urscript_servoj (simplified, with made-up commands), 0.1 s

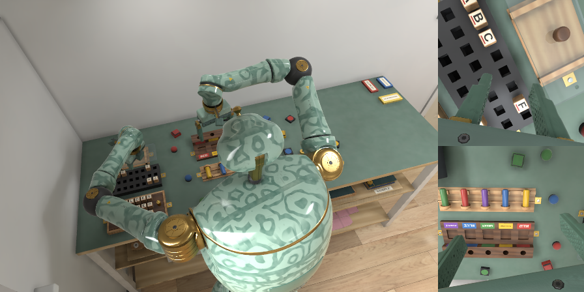R joints 132 19 -96 102 -93 107 -133, 410 -37 319, 0 0 -100, 0 100 0, 110. L joints 91 40 -87 82 98 -98 -69, 618 279 100, 23 14 -96, 61 -79 4, 45. Torso joints 281. Base. Camera -276 251 1140, 58 -25 -77, -46 -88 -6
right: servoj([2.3080, 0.3368, -1.6818, 1.7853, -1.6299, 1.8743, -2.3289])
right: rq_move(0)
left: servoj([1.5857, 0.7012, -1.5166, 1.4310, 1.7189, -1.7119, -1.1984])
left: rq_move(150)
set_torso([0.281])
set_base([0.000, 0.000, 0.0000])

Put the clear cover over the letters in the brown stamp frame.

left: servoj([1.5537, 0.5587, -1.4748, 1.1641, 1.5956, -1.6020, -1.4975])
set_base([0.000, 0.000, 0.0002])
